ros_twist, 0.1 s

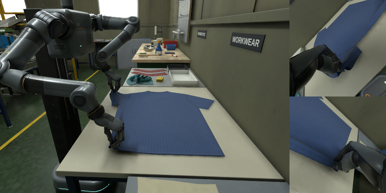R 408 -474 841, -7 0 -100, 100 6 -7, 0, tips 16 37 124, 24 53 125, 6 53 125, -13 47 121. L 274 17 873, -6 0 -100, -99 15 6, 0, tips 16 -40 124, 24 -52 125, 6 -51 126, -13 -48 121. Base. Camera 592 -1011 1268, -10 92 -39, 99 10 -1

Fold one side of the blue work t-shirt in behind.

right_twist: {linear: {x: 0.014, y: 0.002, z: 0.030}, angular: {x: 0.06, y: 0.10, z: -0.01}}
right_gripper: {position: 0.000}
right_thumb: {thumb_x: 0.000, thumb_y: 0.000, thumb_z: 0.000}
right_index: {index_x: 0.000, index_y: 0.000, index_z: 0.000}
right_middle: {middle_x: 0.000, middle_y: 0.000, middle_z: 0.000}
right_ring: {ring_x: 0.000, ring_y: 0.000, ring_z: 0.000}
left_twist: {linear: {x: 0.056, y: -0.001, z: 0.093}, angular: {x: -0.05, y: 0.11, z: -0.01}}
left_gripper: {position: 0.000}
left_thumb: {thumb_x: 0.000, thumb_y: 0.000, thumb_z: 0.000}
left_index: {index_x: 0.000, index_y: 0.000, index_z: 0.000}
left_middle: {middle_x: 0.000, middle_y: 0.000, middle_z: 0.000}
left_ring: {ring_x: 0.000, ring_y: 0.000, ring_z: 0.000}
cmd_vel: {linear: {x: 0.000, y: 0.000}, angular: {z: 0.00}}
